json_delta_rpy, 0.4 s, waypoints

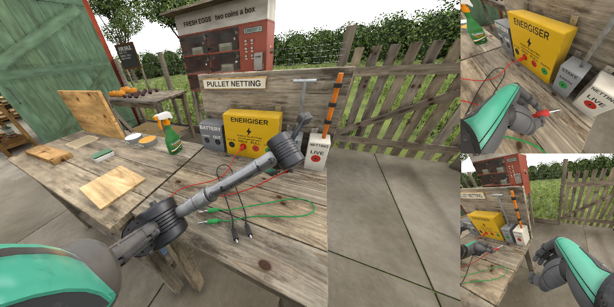R 522 -228 246, -2 65 -76, 100 3 0, 23, tips 15 28 124, 21 66 126, 4 66 125, -12 66 122, -27 68 109. L 609 78 90, 45 -42 -79, -47 -86 19, 3, tips 16 -33 124, 16 -58 126, 7 -45 63, -10 -43 56, -22 -42 51. Base. Head 27 23. Camera 180 42 436, 72 42 -55, 44 -89 -10

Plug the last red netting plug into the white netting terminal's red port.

{"right": {"position": {"x": -0.1, "y": 0.0, "z": -0.2}, "thumb": {"thumb_x": 0.1, "thumb_y": 0.8, "thumb_z": 0.3}, "index": {"index_x": 0.0, "index_y": -0.3, "index_z": 0.2}, "middle": {"middle_x": 0.0, "middle_y": -0.1, "middle_z": 0.0}, "ring": {"ring_x": 0.0, "ring_y": -0.1, "ring_z": 0.0}, "little": {"little_x": 0.0, "little_y": -0.1, "little_z": 0.0}}, "left": {"position": {"x": 21.3, "y": -72.8, "z": -16.2}, "rotation": {"roll": -7.6, "pitch": 2.6, "yaw": 15.1}, "grip": 0.00, "thumb": {"thumb_x": 0.6, "thumb_y": -7.2, "thumb_z": -2.0}, "index": {"index_x": 0.5, "index_y": 7.7, "index_z": -2.9}, "middle": {"middle_x": 0.0, "middle_y": -0.1, "middle_z": 0.0}, "ring": {"ring_x": 0.0, "ring_y": 0.0, "ring_z": 1.0}, "little": {"little_x": 0.7, "little_y": 0.9, "little_z": 0.7}}}
